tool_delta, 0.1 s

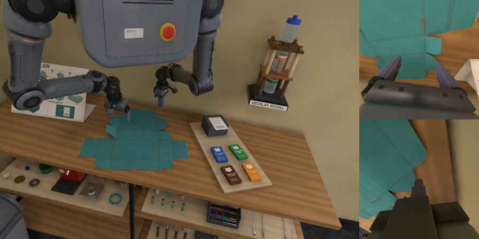R -35 748 1211, 0 100 1, 37 -1 93, 0. L -239 707 1000, 5 96 26, -97 -1 24, 90. Base. Camera 836, 6 57 82, 99 -10 0

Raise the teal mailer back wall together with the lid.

R500500500500500500501 L501497516493501472500 B500500500
